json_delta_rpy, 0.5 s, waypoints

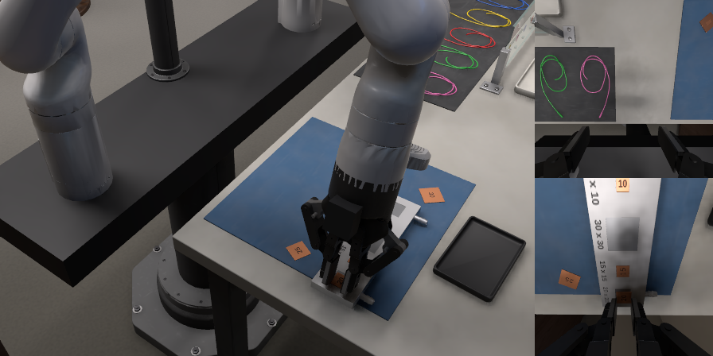R 531 -316 39, 0 -26 -97, 100 1 0, 19. L 373 103 145, 0 0 -100, 0 -100 0, 85. Camera 711 -723 604, -42 59 -69, 82 58 0

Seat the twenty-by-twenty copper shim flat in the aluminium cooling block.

{"right": {"position": {"x": -0.6, "y": 0.8, "z": -1.0}, "rotation": {"roll": 0.0, "pitch": 0.1, "yaw": 0.1}, "grip": 0.30}, "left": {"position": {"x": 0.0, "y": 0.1, "z": 0.0}}}
